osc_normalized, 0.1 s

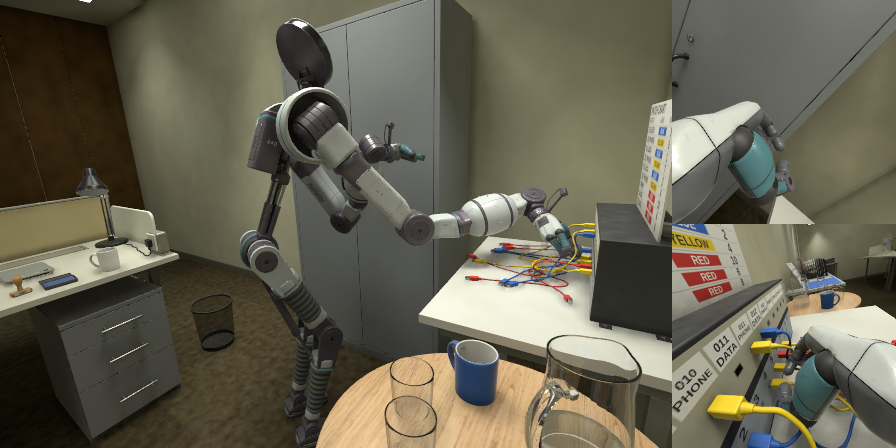R 735 -643 849, 26 -65 -72, -91 -41 4, 5, tips 24 40 133, 26 77 135, 9 54 92. L 534 -140 1159, 85 -40 -34, -42 -91 0, 7, tips 24 -39 133, 27 -78 135, 9 -54 93. Base. Camera -336 -1244 1251, 38 89 -24, 91 -40 -7

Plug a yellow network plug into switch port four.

[-0.005, 0.012, -0.001, 0.000, 0.000, 0.000, 0.92, 0.000, 0.000, 0.000, 0.000, 0.000, 0.000, 0.000, 0.000, 0.000, 0.000, 0.000, 0.000, 0.000, 0.000, 0.000, 0.89, 0.000, 0.000, 0.000, 0.000, 0.000, 0.000, 0.000, 0.000, 0.000, 0.000, 0.000, 0.000]
